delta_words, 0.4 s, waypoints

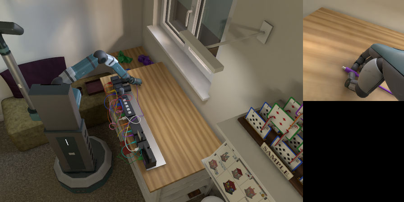R -78 1574 1587, -11 92 37, 99 6 13, 0, tips 18 34 106, 19 55 108, 7 44 68. Base. Camera 2351, 3 75 66, 100 -4 0

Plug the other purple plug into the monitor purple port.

R right 2 down 2 near 1 tipleft 1t499501500i500498499m500500500 B500500500
